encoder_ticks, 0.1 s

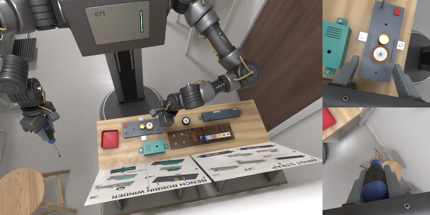R joints 129 45 -139 143 -61 -18 -66, 420 -337 242, 34 -7 -94, 84 -43 34, 29. L joints 64 32 -83 118 -68 -18 -107, 398 80 81, -2 -42 -91, -100 6 -1, 62. Torso joints 771. Base. Camera 753 -26 1002, -41 15 -90, 24 97 5
3517,2561,472,3681,1349,1845,1297,29,2774,2407,1103,3390,1273,1844,833,62,771,0,0,2048

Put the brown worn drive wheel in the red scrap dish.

3518,2560,472,3681,1348,1845,1298,1,2771,2412,1098,3411,1272,1837,847,62,771,0,0,2048
